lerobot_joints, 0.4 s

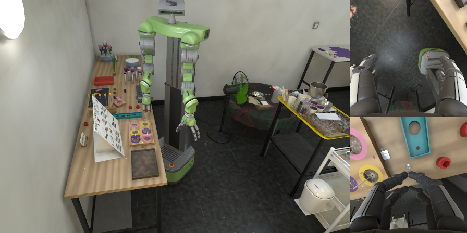R joints -38 -53 75 79 44 -125 -131, 293 -33 70, 0 0 -100, -84 -54 0, 0, tips 18 -8 147, 18 7 147, -18 6 147, -18 -8 147. L joints 36 -24 80 54 55 -142 109, 397 429 143, 0 0 -100, 0 -100 0, 126, tips 18 74 147, 18 -74 147, -18 -74 147, -18 74 147. Torso joints 807. Base. Camera 1407 1015 1122, -67 -46 -58, -59 81 4
{"right_j1.pos": -37.6, "right_j2.pos": -53.4, "right_j3.pos": 75.1, "right_j4.pos": 79.1, "right_j5.pos": 44.1, "right_j6.pos": -125.3, "right_j7.pos": -131.0, "right_grip.pos": 0, "right_thumb_x.pos": 18.4, "right_thumb_y.pos": -7.9, "right_thumb_z.pos": 146.7, "right_index_x.pos": 18.4, "right_index_y.pos": 6.7, "right_index_z.pos": 146.9, "right_middle_x.pos": -18.4, "right_middle_y.pos": 5.6, "right_middle_z.pos": 146.9, "right_ring_x.pos": -18.4, "right_ring_y.pos": -7.9, "right_ring_z.pos": 146.8, "left_j1.pos": 36.1, "left_j2.pos": -23.9, "left_j3.pos": 79.5, "left_j4.pos": 54.4, "left_j5.pos": 55.2, "left_j6.pos": -141.7, "left_j7.pos": 109.1, "left_grip.pos": 100, "left_thumb_x.pos": 18.4, "left_thumb_y.pos": 74.0, "left_thumb_z.pos": 146.6, "left_index_x.pos": 18.4, "left_index_y.pos": -74.1, "left_index_z.pos": 146.5, "left_middle_x.pos": -18.4, "left_middle_y.pos": -74.1, "left_middle_z.pos": 146.5, "left_ring_x.pos": -18.4, "left_ring_y.pos": 74.1, "left_ring_z.pos": 146.5, "t1.pos": 807.2, "forward.pos": 0.0, "left.pos": 0.0, "turn_left.pos": 0.0}

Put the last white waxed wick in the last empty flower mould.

{"right_j1.pos": -36.3, "right_j2.pos": -54.1, "right_j3.pos": 81.5, "right_j4.pos": 77.4, "right_j5.pos": 48.5, "right_j6.pos": -132.1, "right_j7.pos": -127.9, "right_grip.pos": 0, "right_thumb_x.pos": 18.4, "right_thumb_y.pos": -6.3, "right_thumb_z.pos": 145.9, "right_index_x.pos": 18.4, "right_index_y.pos": 3.3, "right_index_z.pos": 145.5, "right_middle_x.pos": -18.4, "right_middle_y.pos": 3.2, "right_middle_z.pos": 146.1, "right_ring_x.pos": -18.4, "right_ring_y.pos": -5.8, "right_ring_z.pos": 146.3, "left_j1.pos": 36.1, "left_j2.pos": -23.9, "left_j3.pos": 79.5, "left_j4.pos": 54.4, "left_j5.pos": 55.1, "left_j6.pos": -141.7, "left_j7.pos": 109.1, "left_grip.pos": 100, "left_thumb_x.pos": 18.4, "left_thumb_y.pos": 74.0, "left_thumb_z.pos": 146.6, "left_index_x.pos": 18.4, "left_index_y.pos": -74.1, "left_index_z.pos": 146.5, "left_middle_x.pos": -18.4, "left_middle_y.pos": -74.1, "left_middle_z.pos": 146.5, "left_ring_x.pos": -18.4, "left_ring_y.pos": 74.1, "left_ring_z.pos": 146.5, "t1.pos": 807.2, "forward.pos": 0.1, "left.pos": 0.2, "turn_left.pos": 0.0}
